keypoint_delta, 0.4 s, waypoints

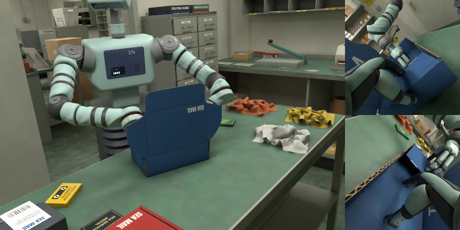R -75 497 995, 2 100 0, 91 -2 41, 81, tips 14 -6 102, 17 89 104, 3 90 105. L 46 443 1034, -18 98 -10, 87 21 46, 56, tips 12 -4 104, 18 -72 105, 3 -74 105. Base. Camera 510, -2 32 95, 100 7 0

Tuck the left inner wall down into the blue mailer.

R501514499498497503491501498t502500500i500500500m498499502 L481508487542490523548522526t500501500i500507500m500506500 B500500500
